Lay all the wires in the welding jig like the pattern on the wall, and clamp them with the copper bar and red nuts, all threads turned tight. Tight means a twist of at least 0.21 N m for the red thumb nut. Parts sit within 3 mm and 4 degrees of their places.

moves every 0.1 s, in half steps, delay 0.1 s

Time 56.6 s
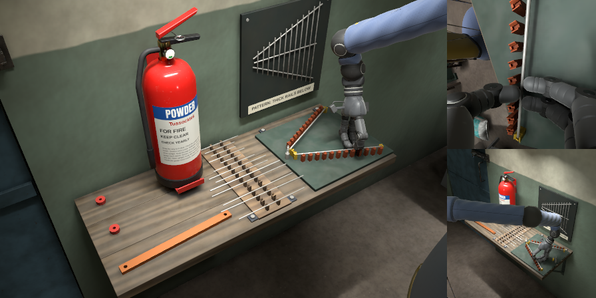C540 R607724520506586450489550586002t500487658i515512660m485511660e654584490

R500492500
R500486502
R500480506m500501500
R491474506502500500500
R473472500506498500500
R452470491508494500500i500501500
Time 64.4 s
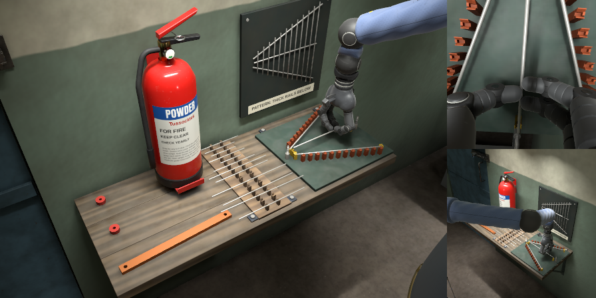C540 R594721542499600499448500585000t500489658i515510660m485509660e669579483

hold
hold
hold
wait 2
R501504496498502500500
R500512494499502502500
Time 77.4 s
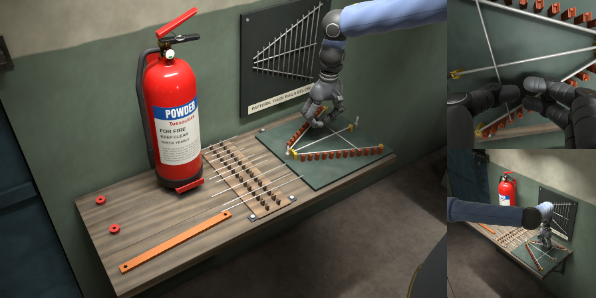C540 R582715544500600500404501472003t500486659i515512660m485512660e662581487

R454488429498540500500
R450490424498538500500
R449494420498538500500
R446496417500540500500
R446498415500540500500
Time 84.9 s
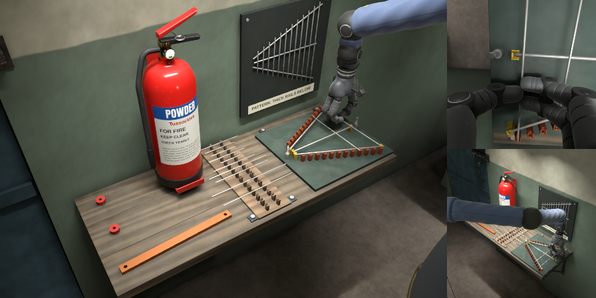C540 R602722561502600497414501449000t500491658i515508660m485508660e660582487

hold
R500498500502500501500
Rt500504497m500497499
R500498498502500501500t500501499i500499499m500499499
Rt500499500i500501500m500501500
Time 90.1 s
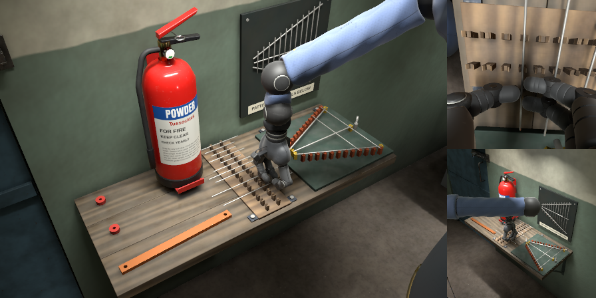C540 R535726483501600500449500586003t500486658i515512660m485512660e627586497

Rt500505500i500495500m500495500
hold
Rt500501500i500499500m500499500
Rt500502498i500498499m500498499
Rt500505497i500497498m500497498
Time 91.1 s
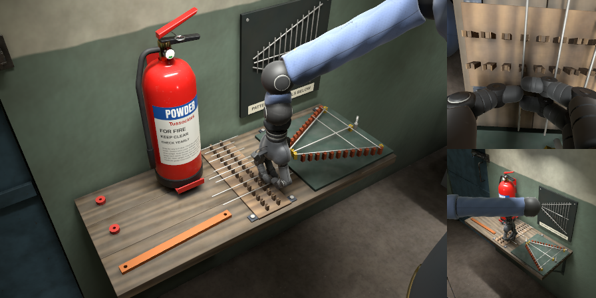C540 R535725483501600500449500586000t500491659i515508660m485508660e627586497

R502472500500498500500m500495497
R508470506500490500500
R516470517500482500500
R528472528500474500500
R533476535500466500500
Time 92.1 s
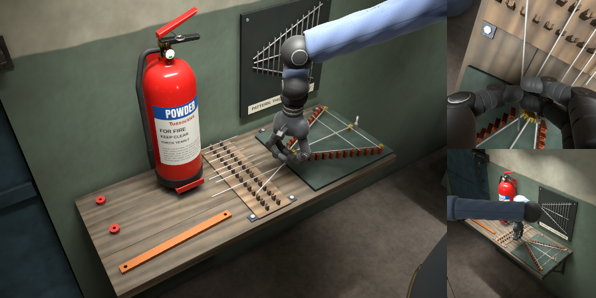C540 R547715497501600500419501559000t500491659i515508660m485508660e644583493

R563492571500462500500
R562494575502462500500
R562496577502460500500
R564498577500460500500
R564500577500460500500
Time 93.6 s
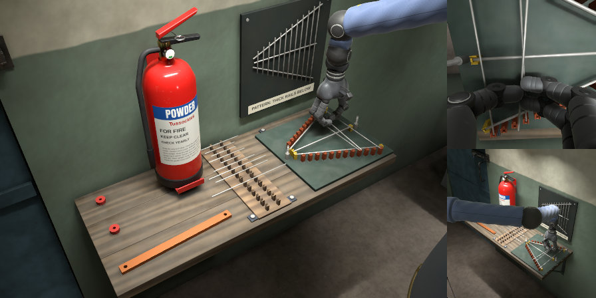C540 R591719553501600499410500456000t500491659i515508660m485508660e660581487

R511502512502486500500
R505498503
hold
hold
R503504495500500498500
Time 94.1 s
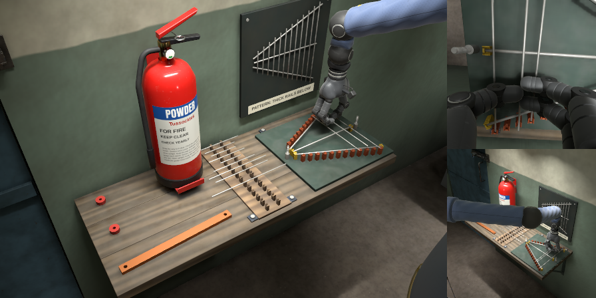C540 R593720556501600499414501448000t500491659i515508660m485508660e659581488

R503510495
R501512496
R501508496
R500502498
R498498500
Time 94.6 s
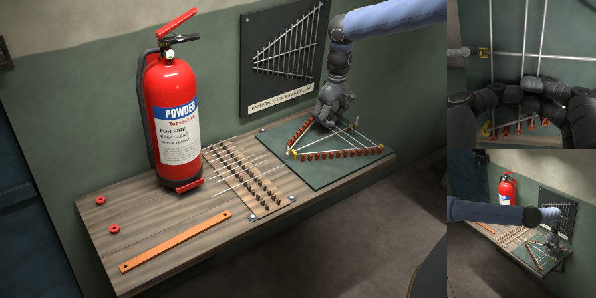C540 R593723555502600499414501448000t500491659i515508660m485508660e658582488

R498498500502500501500
Rt500504497i500497498m500497498
Rt500501499i500499499m500499499
Rt500499500i500501500m500501500
Rt500498500i500502500m500502500
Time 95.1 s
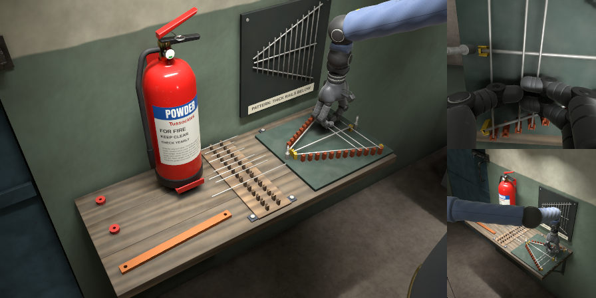C540 R593723556502600500414501448000t500491659i515508660m485508660e658582488

Rt500496500i500504500m500504500
Rt500496500i500504500m500504500
Rm500504500
Rt500499500
hold
Rm500502501
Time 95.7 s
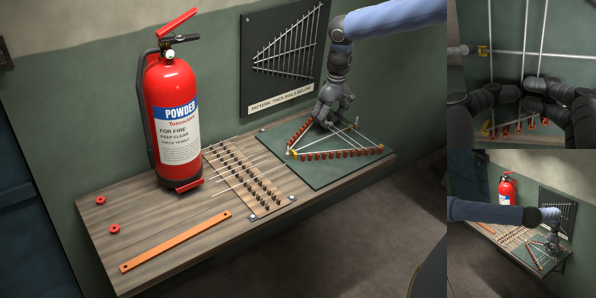C540 R593723556502600500414501448004t500486659i515512660m485513660e658582488

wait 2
R501492498
R501486498m500501501
R501478498
R499474496m500499500
R491472488502510500500
R483472480502520500500
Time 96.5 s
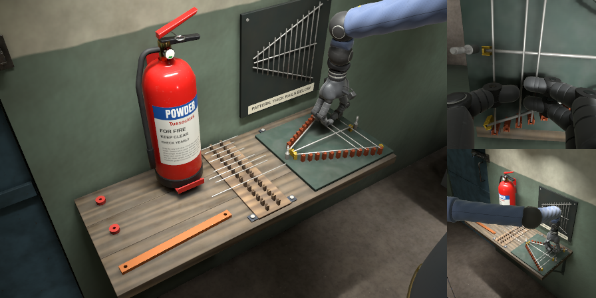C540 R593720556502600500414501448005t500486659i515512660m485514661e659581488

R472474470500528500500
R464476464500532500500
R456478455500536500500
R450480449500538500500
R442480442500540502500
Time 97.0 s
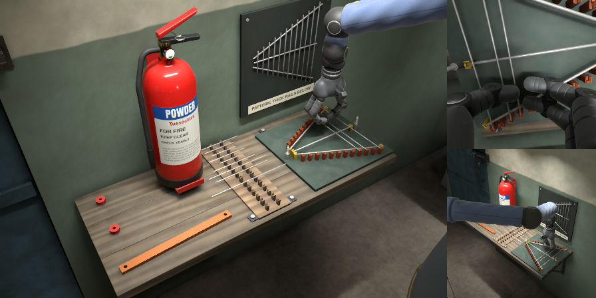C540 R586715550502600501405502468004t500486659i515512660m485513660e661580487

R437482439500540500500
R435486436498540500500
R432490433498538500500
R433494430500538500500
R431496429500540500500
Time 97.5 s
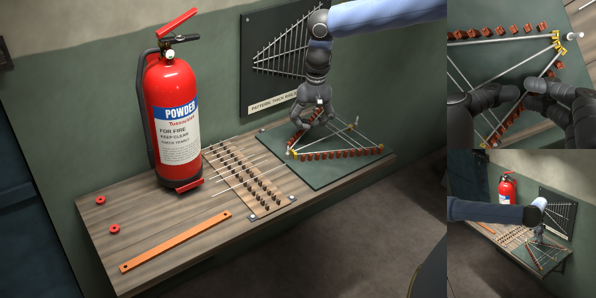C540 R570711535502600500400502503004t500486659i515512660m485513660e656581489

R429498429500540500500
R429502429499540502500
R431506431499538502500
R434510432500538500500
R436514433500540500500e442510516
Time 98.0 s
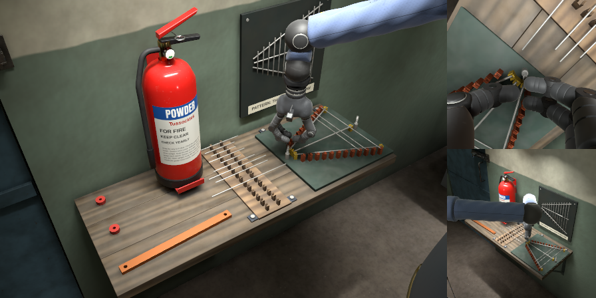C540 R550712515501600500409501541004t500486659i515512660m485513660e646584492

R441518438498540500500e442510514
R447518445500540502500e450508513
R452520448500538502500e453514510
R458518455500538500500
R465520459498536500500
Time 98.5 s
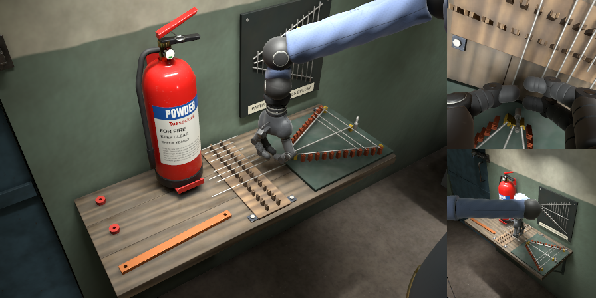C540 R535717500501600500429501570004t500486659i515512660m485513660e632586496

R471520468500530502500
R480514476500524502500
R488506486500514500500
hold
hold
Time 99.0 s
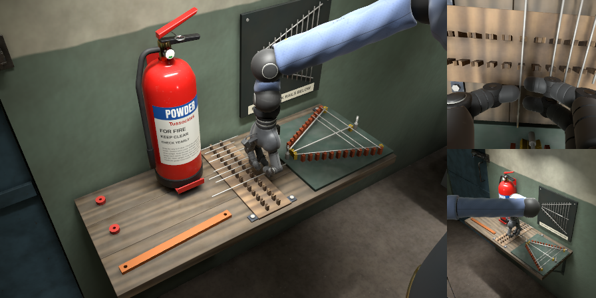C540 R528722493501600500448501586004t500486659i515512660m485513660e624589497

hold
R503504497500500502500
R505510497
R505512497
R501510498
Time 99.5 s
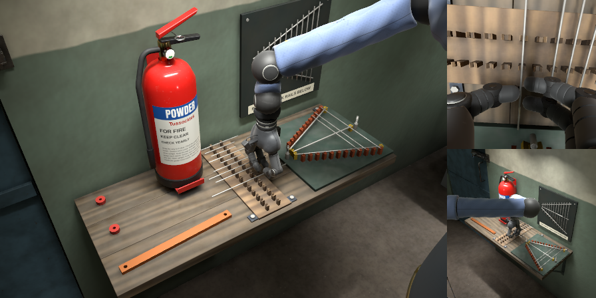C540 R529724493501600500449501586004t500486659i515512660m485513660e625590497

R500506498
R501502498
hold
Rt500504500i500496500m500495500
Rt500505500i500495500
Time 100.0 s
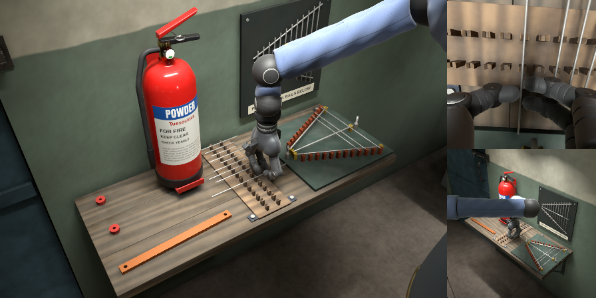C540 R529726493501600500449501586004t500486659i515512660m485513660e624590497

Rt500505500i500495500m500495500
Rt500501499i500499499m500499499
Rt500502498i500498498m500497498
Rt500504496i500496497m500496497
Rt500505497
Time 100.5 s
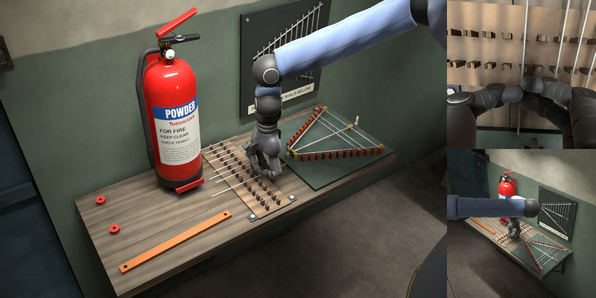C540 R529726493501600500449501586000t500490658i515508660m485508660e625590497

Rm500496498
R500492498
R500486498
R501476498
R503470497
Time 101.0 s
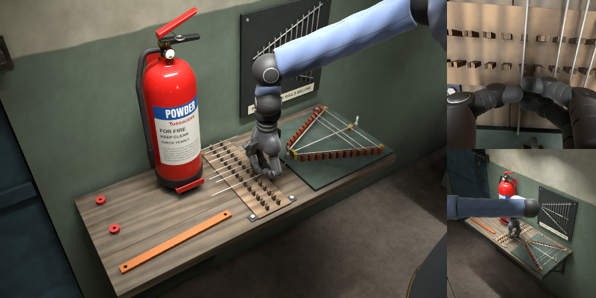C540 R529725493501600500449501586000t500491658i515508660m485508660e625590497

R513466503500492500500
R527466510500482500500
R543466516500472500500
R553466522500466500500
R562468532500464500500
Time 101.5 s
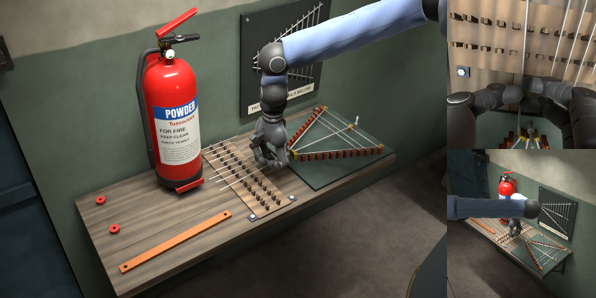C540 R534717495501600500439501579000t500491658i515508660m485508660e632587496

R565472539500462500500
R567478547500462498500
R569484553501460498500
R571490561502460500500
R574494564500462500500
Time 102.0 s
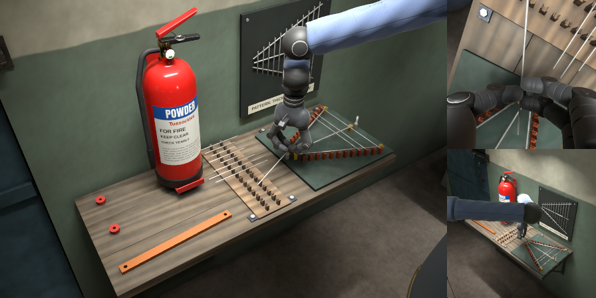C540 R550712506501600500416501554000t500491658i515508660m485508660e648583492

R575496568500462500500
R573498570500460500500
R572502575500460500500
R570506575500462500500
R568508574500462500500
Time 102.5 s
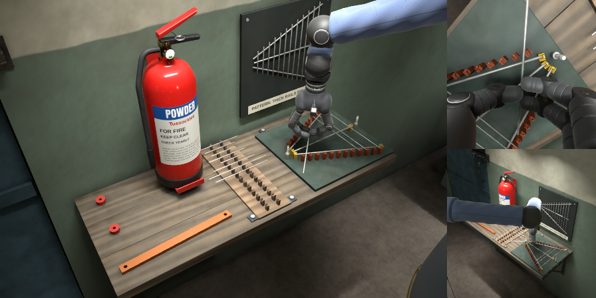C540 R569712525501600499402501521000t500491658i515508660m485508660e660580487

R565508570502460500500
R563510569502460500500
R558510566500460500500
R554510561500460500500
R549510556502460500500
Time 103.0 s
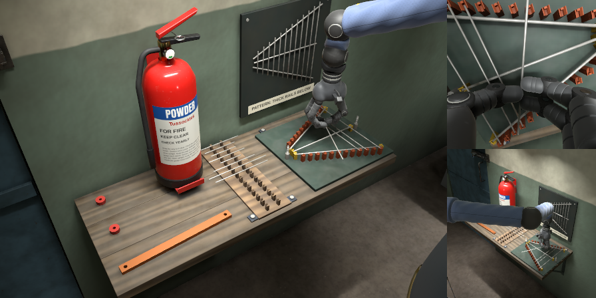C540 R586715544501600498401501485000t500491658i515508660m485508660e663579486

R541510550502462500500
R535510543501464498500
R529510532500470498500
R520508522500476500500
R511502512502486500500
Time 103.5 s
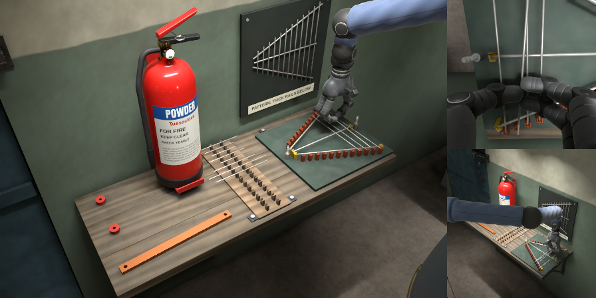C540 R596719557502600498411501454000t500491658i515508660m485508660e660580487

hold
hold
R501496496
R501498496500500500500
hold
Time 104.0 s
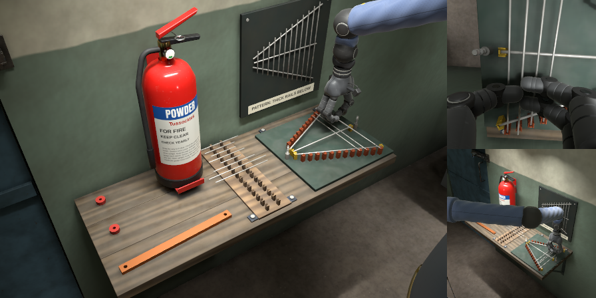C540 R598720559502600499414501449000t500491658i515508660m485508660e660580487

R500500498
R500508498500498500500
R501512496
R501510496
R501506498500500502500
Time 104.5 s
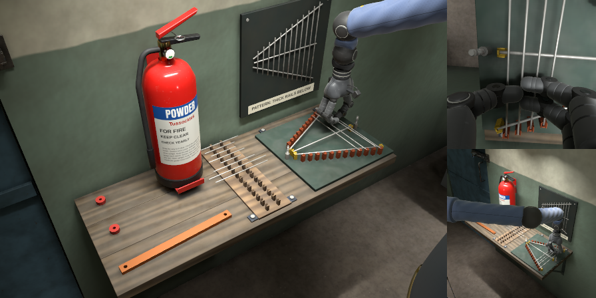C540 R598722559502600498415501448000t500491658i515508660m485508660e659581488

R500502500
R500498500
R500498500502500501500
Rt500503498i500498499m500498499
R501498498502500501500t500500499i500499500m500499500
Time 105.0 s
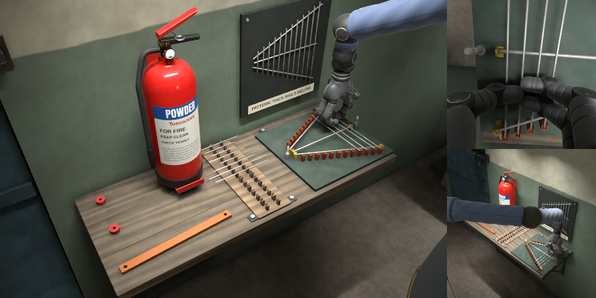C540 R597723559501600499415500448000t500491658i515508660m485508660e659581488

Rt500498500i500502500m500502500
Rt500497500i500503500m500503500
Rt500497500i500504500m500504500
hold
hold
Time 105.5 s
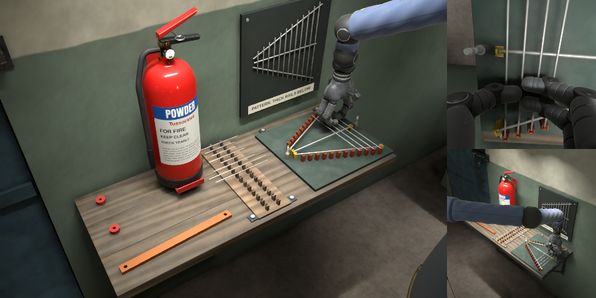C540 R597724559501600500415500448000t500488658i515510659m485510659e659581488

Rm500502501
Rt500499501i500502501
hold
Rt500498501m500502501
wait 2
R501492498
R501486498
R501478498t500500501
R497474495500502500500t500501500
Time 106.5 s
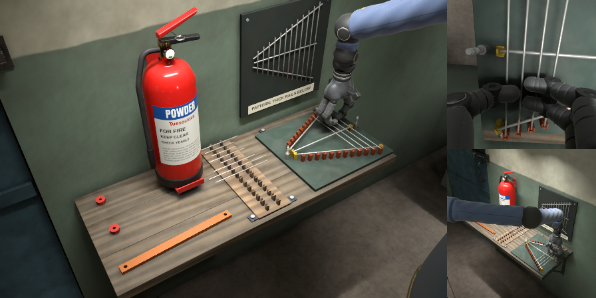C540 R597723559501600500415500448005t500486659i515513660m485513660e660581487

R489472490500510500500
R479472483500518500500
R467474475500528500500
R455476468500534500500
R445480462500538500500
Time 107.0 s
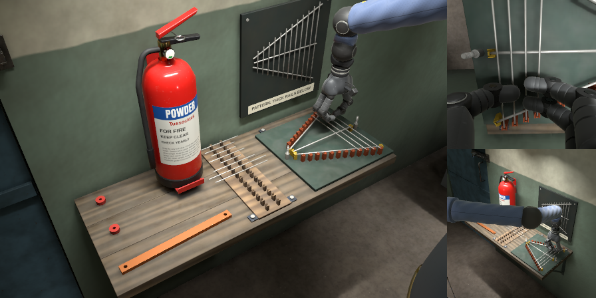C540 R593717556501600500409501459004t500486659i515513660m485513660e661579487

R439482455500538500500
R432484451500538500500
R427486446500540500500
R422488443500540500500
R420490442500540500500
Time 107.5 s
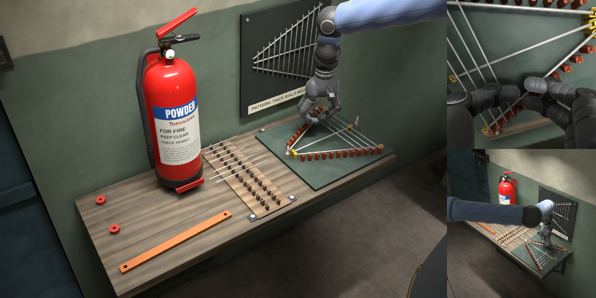C540 R579713546501600500401501488004t500486659i515513660m485513660e658581488

R417494440500538500500
R417496438498538500500
R417500438498540500500
R417502438500540500500
R421506437500538500500
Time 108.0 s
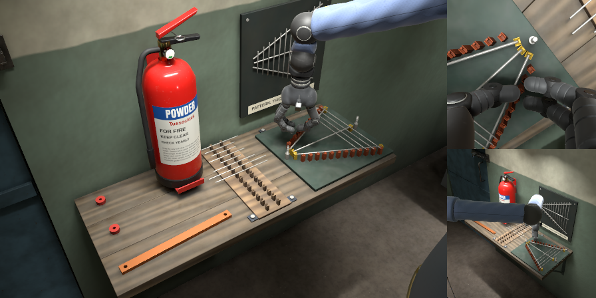C540 R555712530501600500404501528004t500486659i515513660m485513660e647584492

R425508438500540500500e444518514
R430510441500540500500e442512514
R433514445500540502500e441514513
R437516448499540502500t500499500e447522509
R446518448498540500500
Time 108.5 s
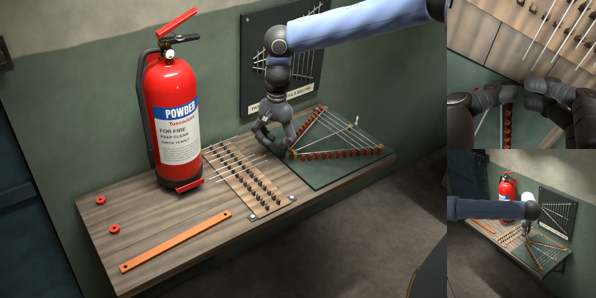C540 R536716515501600500420501559004t500486659i515513660m485513660e633588495

R456520455500538500500
R460518463500536502500
R470516470500530502500
R480512476500524502500
R488506486500514500500
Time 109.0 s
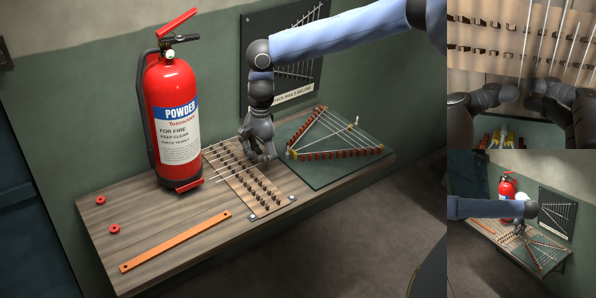C540 R524721505501600500443501582005t500486659i515513660m485513660e623593497

hold
hold
hold
hold
R501502496
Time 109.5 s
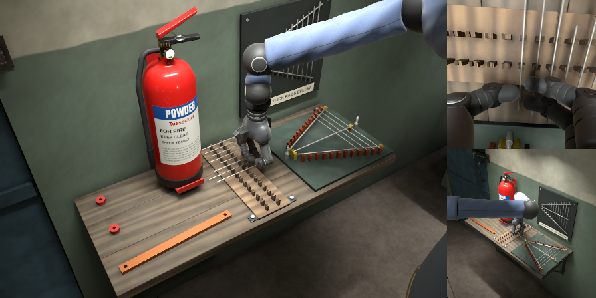C540 R522722503501600500449501586005t500486659i515513660m485513660e621594497

R500510494502500501500
R501512496
R501510498
R501506498
hold
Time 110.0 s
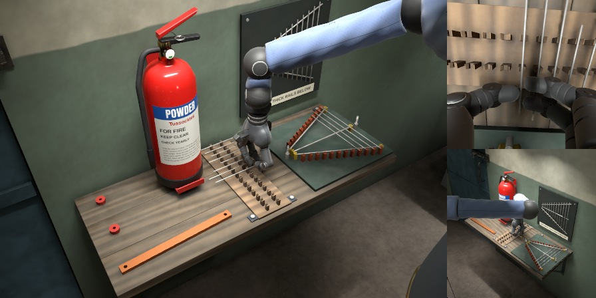C540 R522726503501600500449500586005t500486659i515513660m485513660e621595497

hold
Rt500504500i500496500m500496500
Rt500505500i500495500m500495500
Rt500505500i500495500m500495500
Rt500500499i500499499m500499499
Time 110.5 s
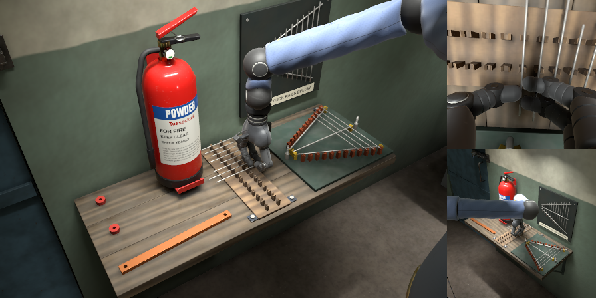C540 R523726503500600500449500586000t500489659i515509660m485509660e621595497

Rt500502498i500498499m500498499
Rt500504497i500497498m500496498
Rt500506497i500496498m500495498
hold
hold
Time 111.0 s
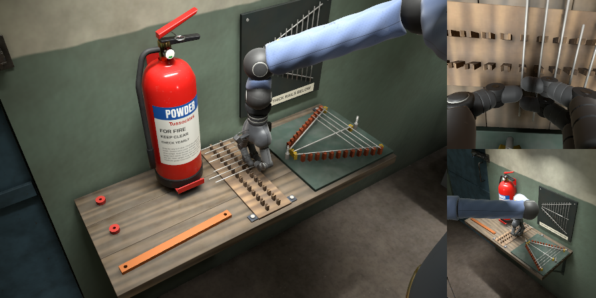C540 R523726503500600500449500586000t500490658i515509660m485508660e621595497

R501492498
R501486498i500495497
R501478498
R501472498
R507470504500492500500
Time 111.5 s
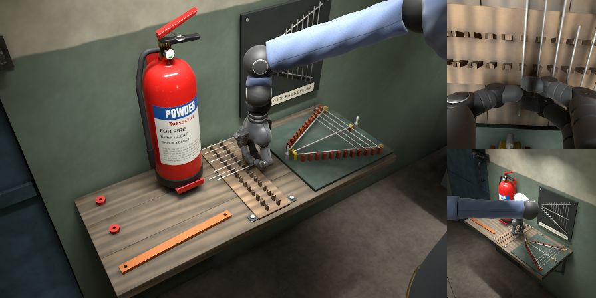C540 R523723503500600501449500586000t500490659i515509660m485508660e622595497

R515470511498482500500
R525472517498472500500
R532474521500466500500
R539476525500462500500
R545478530500462500500
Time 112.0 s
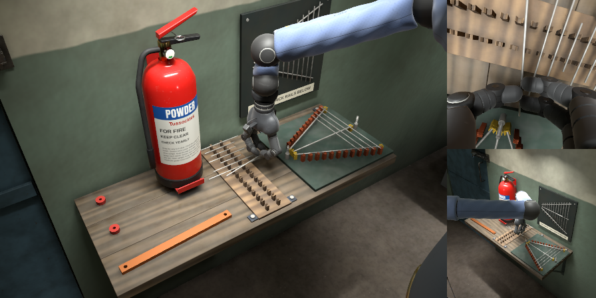C540 R527717506500600500434500575000t500490659i515509660m485508660e627592496

R548480535500462500500
R553482538500460500500
R556486542498460500500
R560488543498462500500
R561492547500462500500
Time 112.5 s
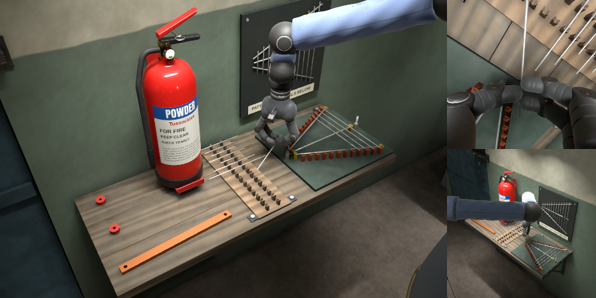C540 R541713517500600499410500544000t500490659i515509660m485508660e638588494

R563494544500460500500
R563498546500460500500
R563502546500462500500
R561504545500462500500
R559506545502460500500
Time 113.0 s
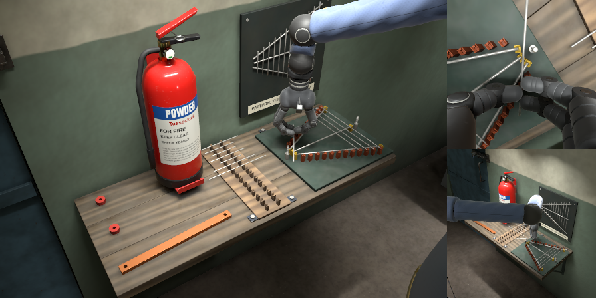C540 R557713530500600498401500510000t500490659i515509660m485508660e648584492

R556508542502460500500
R555510540500462500500
R550510537500462500500
R546512534502460500500
R540512527502462500500
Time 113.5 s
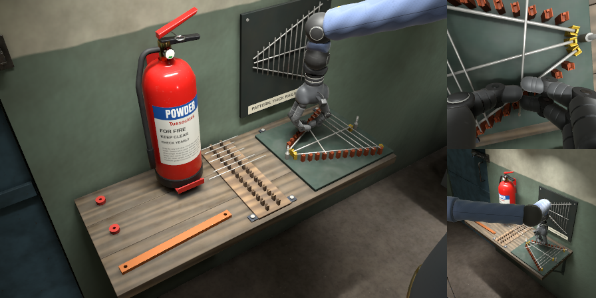C540 R571717541501600497403500475000t500490659i515509660m485508660e653583490

R535510524500464500500
R528508520500470500500
R520506516502476500500
R512502505502486500500
hold
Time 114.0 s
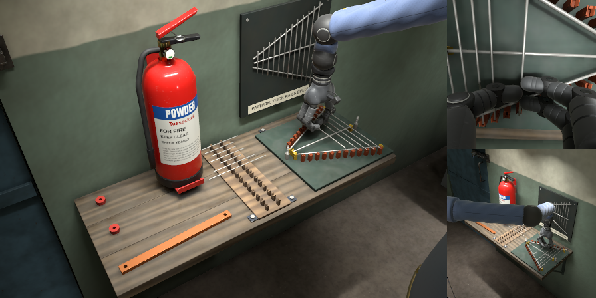C540 R579720547502600498414500449000t500490659i515508660m485508660e654582490

R501496498
hold
R500498498
R500504498
R500510498
R501510498
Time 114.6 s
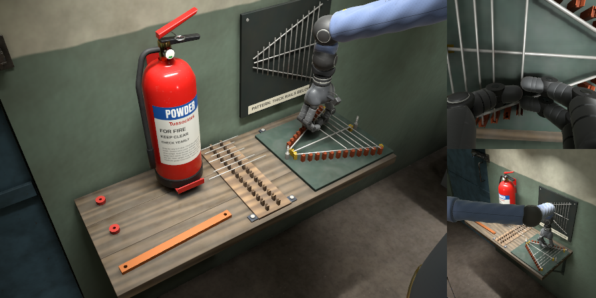C540 R579721547502600498414501449000t500490659i515509660m485508660e654583490

R501508498
R500502500
R498498500
R498498500502500501500
R500498498505500503500t500504498i500497499m500496498
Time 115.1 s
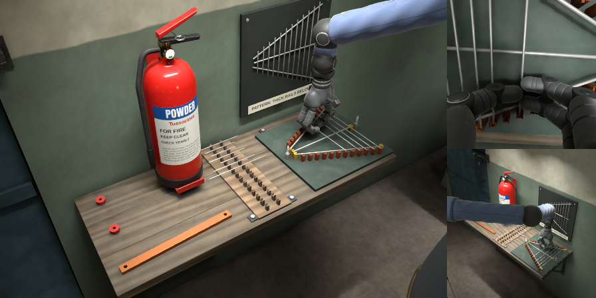C540 R579723548502600498414501449000t500490659i515508660m485508660e653583490

Rt500502499i500499500m500499499
Rt500499500i500501500m500501500
Rt500498500i500503500m500503500
Rt500496500i500504500m500504500
Rt500497500m500504500
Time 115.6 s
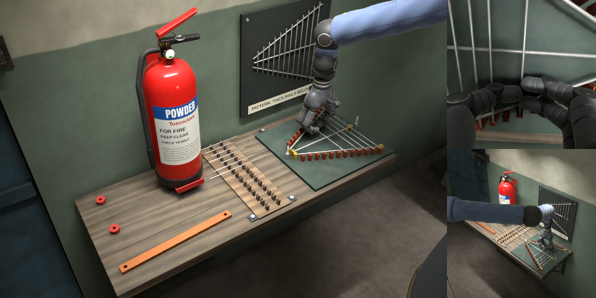C540 R578723548501600500414501449000t500488659i515510660m485510660e654583490

hold
Rm500501500
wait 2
R501492498
R501486498
R501478498
